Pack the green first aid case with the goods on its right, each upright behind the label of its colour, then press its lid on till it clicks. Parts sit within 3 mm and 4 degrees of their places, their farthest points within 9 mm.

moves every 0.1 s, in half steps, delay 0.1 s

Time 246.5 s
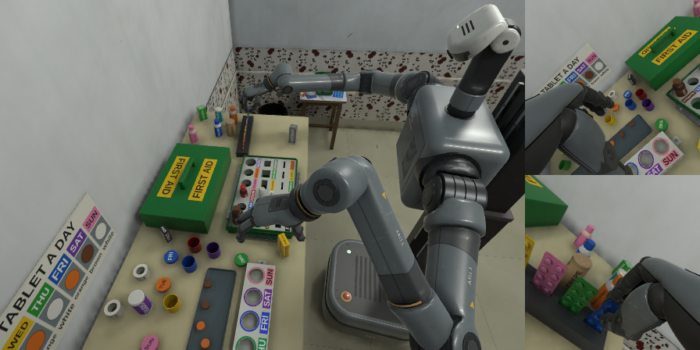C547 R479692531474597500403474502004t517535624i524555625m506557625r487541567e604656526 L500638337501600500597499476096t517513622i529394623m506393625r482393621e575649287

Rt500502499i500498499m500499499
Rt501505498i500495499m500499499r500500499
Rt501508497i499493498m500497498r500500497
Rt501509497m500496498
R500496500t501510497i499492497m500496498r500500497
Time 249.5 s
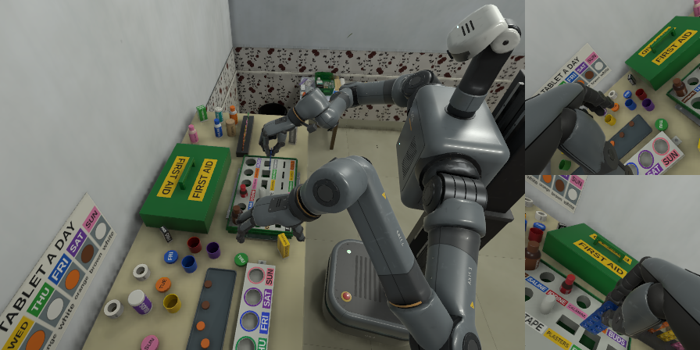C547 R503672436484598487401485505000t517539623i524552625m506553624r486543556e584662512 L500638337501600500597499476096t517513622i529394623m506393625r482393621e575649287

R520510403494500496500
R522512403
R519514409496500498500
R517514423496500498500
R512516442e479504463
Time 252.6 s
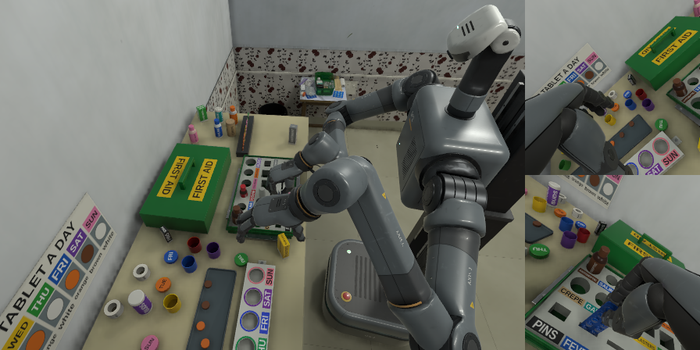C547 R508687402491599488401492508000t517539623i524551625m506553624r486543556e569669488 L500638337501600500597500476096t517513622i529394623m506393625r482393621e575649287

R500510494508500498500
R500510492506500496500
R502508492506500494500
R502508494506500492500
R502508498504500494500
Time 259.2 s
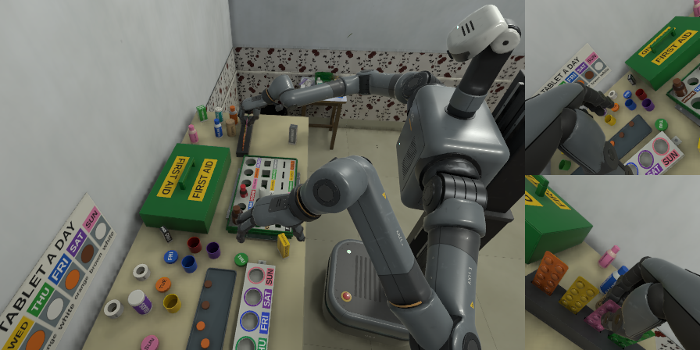C547 R478692506475597500403475503002t517537623i524557624m506555625r487540567e601656525 L500638337501600500597500476096t517513622i529394623m506393625r482393621e575649287

Rt500504500i500495500m500500499
Rt501501500i500499500m500497499
Rt501504498i500498499m500494498r500500499
R502498500t501508497i500496498m500493498r500500497
R504480500t501510496i500496498m500494497
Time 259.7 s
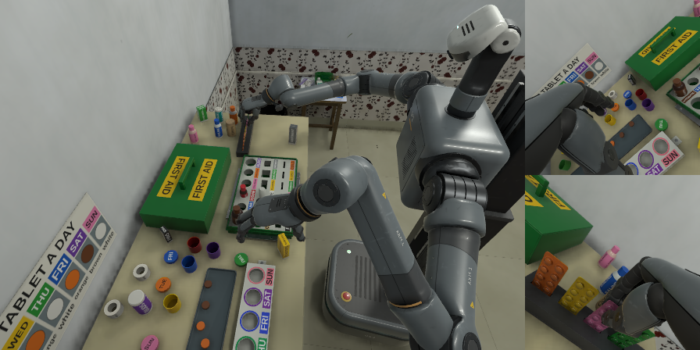C547 R478691506475597500403475503000t517539624i524555625m506553625r487541567e601656525 L500638337501600500597500476096t517513622i529394623m506393625r482393621e575649287

R506454500i500496498m500494497r500500497
R510426498r500500497
R512406496i500495498m500495498r500500497
R516400489r500500497
R519406475498500498500
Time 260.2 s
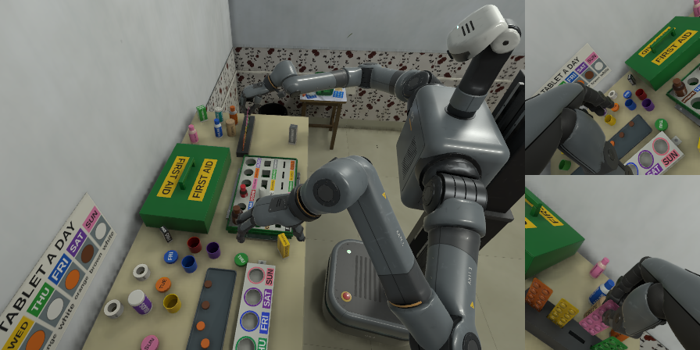C547 R480677506475597500403475503000t516540623i524554624m506552624r487541562e602650527 L500638337501600500597499476096t517513622i529394623m506393625r482393621e575649287

R526442445496500498500r500501497
R531480415494500496500
R534506401494500496500e492508496
R534514399494500496500r500501498
R534520399494500496500
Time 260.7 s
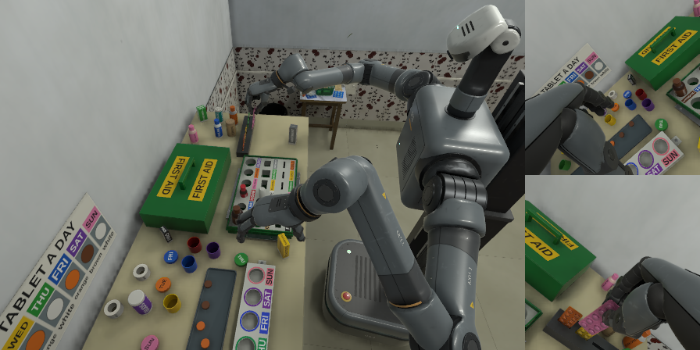C547 R488665486478597497403478504000t516540623i524554624m506552625r487542558e601647528 L500638337501600500597499476096t517513622i529394623m506393625r482393621e575649287

R532520399494498496500
R532518401494498496500
R532518399494500496500
R532518399492500496500
R534518397492498496500
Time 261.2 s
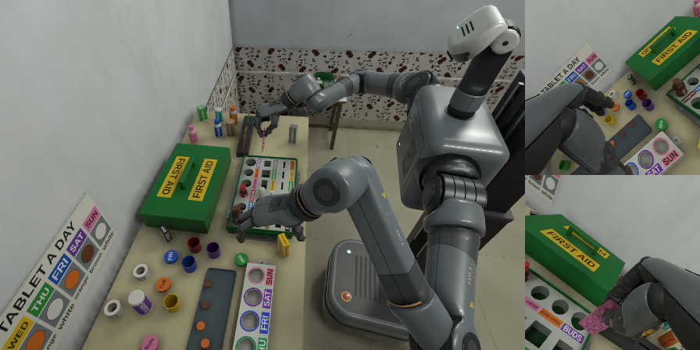C547 R497670458481598491402481505000t516540623i524554624m506552625r486542557e594654523 L500638337501600500597499476096t517513622i529394623m506393625r482393621e575649287

R534518399494500494500
R532518401494500496500e455520458
R532518399494498496500e458520454
R531518403494500496500e460522451
R529518415494500496500e464520453
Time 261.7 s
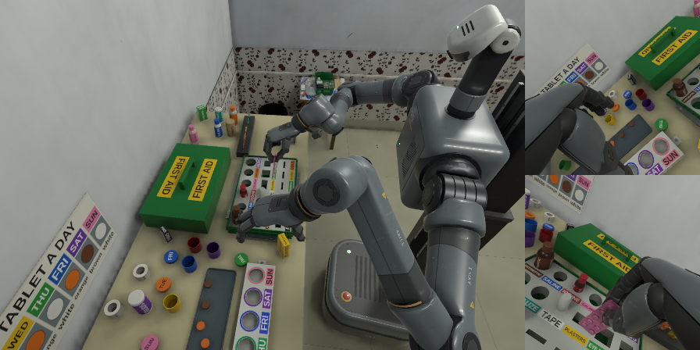C547 R506675430485598485401486505000t516540623i524554624m506552625r486542557e583661512 L500638337501600500597499476096t517513622i529394623m506393625r482393621e575649287

R522518433
R514522456496500498500
R509526476
R504518488
hold
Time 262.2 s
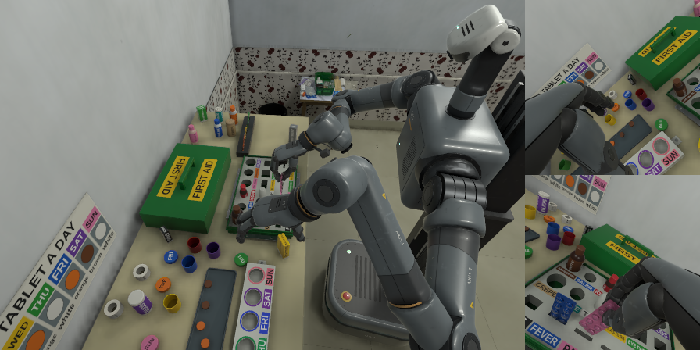C547 R511680416487598482401488506000t516540623i524554624m506552625r486542557e577666503 L500638337501600500597499476096t517513622i529394623m506393625r482393621e575649287

hold
hold
R500502502502496500500
R500506502502492502500
R500508500504490502500
R500508500504490500500
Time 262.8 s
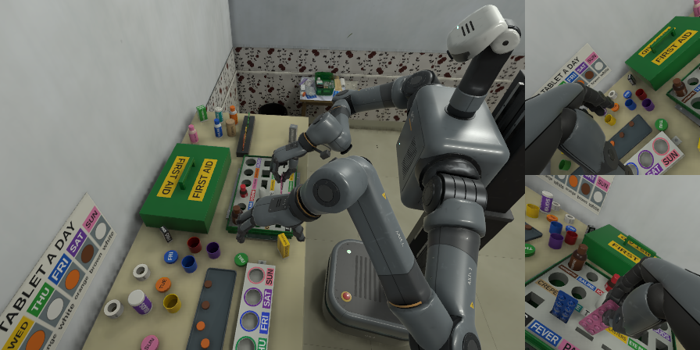C547 R511681416487598483401487503000t516540623i524554624m506552625r486542557e577666503 L500638337501600500597500476096t517513622i529394623m506393625r482393621e575649287

R500508500502492500500
R500510500502496500500
R500510504
R500504506
R500502508
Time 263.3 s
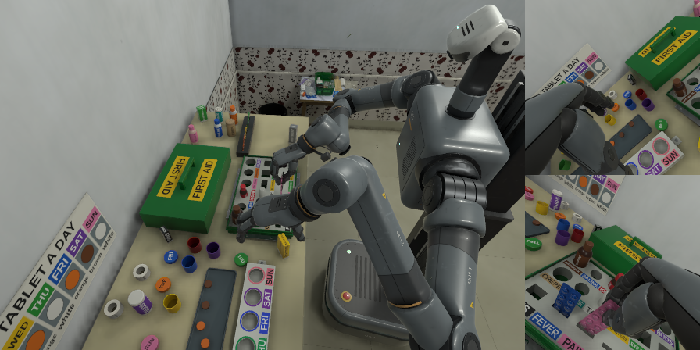C547 R511684416488598485401487497000t516540623i524554624m506552625r486542557e578666504 L500638337501600500597499476096t517513622i529394623m506393625r482393621e575649287

R498502508
R496502504
R496504500502500500500
R498506496504502500500
R498506494506504500500
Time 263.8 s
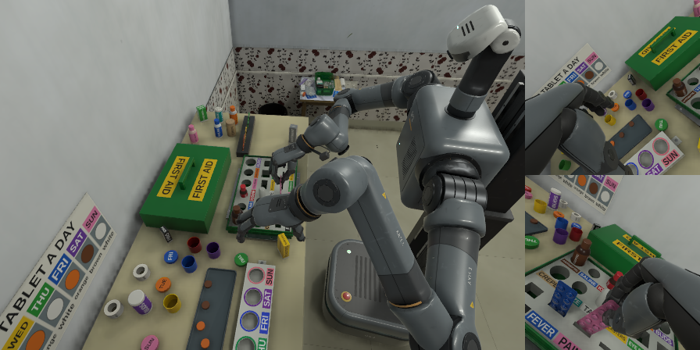C547 R510685417488598485401487497000t517540623i524554624m506552625r486542557e579666505 L500638337501600500597500476096t517513622i529394623m506393625r482393621e575649287

R498506492508504500500
R500508490508504498500
R500510490508504498500
R500510492508504498500
R502508494508504500500
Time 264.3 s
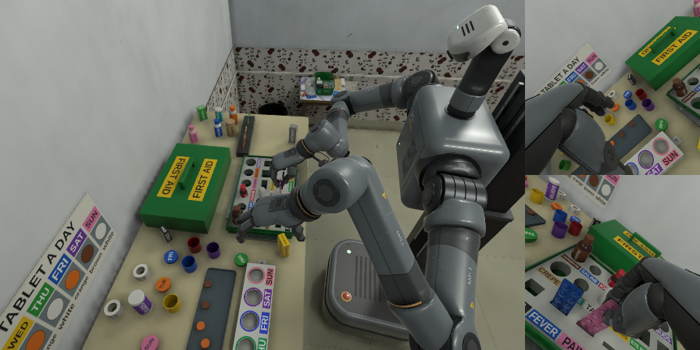C547 R510687415488599492401488500000t517540623i524554624m506552625r486542557e575666501 L500638337501600500597500476096t517513622i529394623m506393625r482393621e575649287

R502508494508502500500
R502510492508500498500
R500508492506500494500
R500508494506500492500
R502508496504498492500
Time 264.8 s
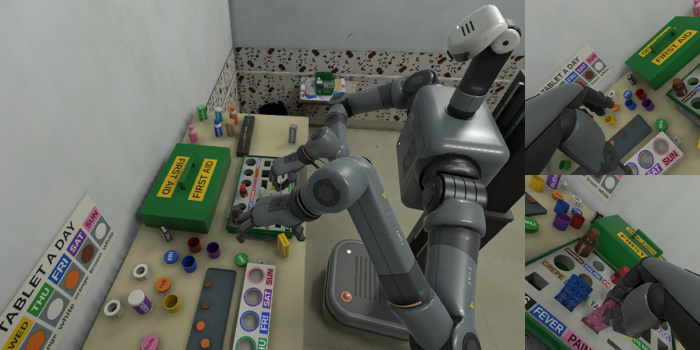C547 R510689414490600500400490501000t517540623i524554624m506552625r486542557e572666497 L500638337501600500597500476096t517513622i529394623m506393625r482393621e575649287

R500506498502500494500
R500504500
Re498494504
hold
hold
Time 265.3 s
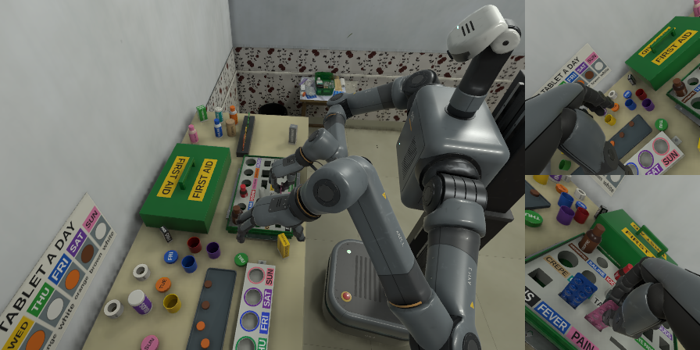C547 R510691413494600502400494500000t517540623i524554624m506552625r486542557e571665495 L500638337501600500597500476096t517513622i529394623m506393625r482393621e575649287

hold
R500500502t501506498i500496498m500496498
Rt500502500i500499500m500499500
Rt500499500i500501500m500501500
Rt500499500i500501500m500502500
Rt500498500i500502500m500502500
